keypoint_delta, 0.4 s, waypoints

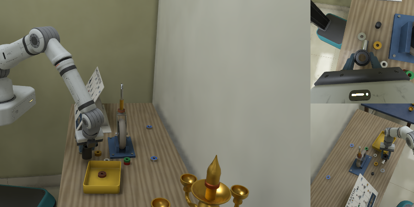R -263 697 1214, -22 87 45, 90 -1 44, 44. Camera 767, 2 36 93, 100 -6 0

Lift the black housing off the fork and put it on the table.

R497526498511500505493500495
